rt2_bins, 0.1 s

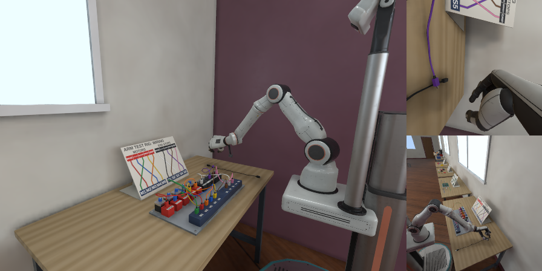R 779 -301 123, 37 -73 -57, 92 39 11, 9, tips 21 44 176, 29 87 178, 3 62 106, -14 57 94, -30 55 85. Base. Camera 69 1027 533, 52 -83 -19, -85 -53 2

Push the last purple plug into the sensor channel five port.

0 125 142 113 128 128 127 239 128 128 128 128 128 128 128 128 128 128 128 128 128 128 128 128 128 128
